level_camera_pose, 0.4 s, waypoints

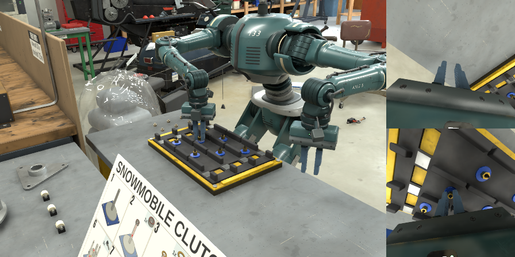R -2 533 1148, 0 100 0, 96 0 -27, 12. L 283 482 810, -1 100 -1, -89 0 45, 21. Base. Camera 585, -2 40 92, 100 5 0
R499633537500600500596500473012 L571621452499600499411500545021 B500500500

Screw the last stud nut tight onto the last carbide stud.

R500634537500600500583500445006 L571621453
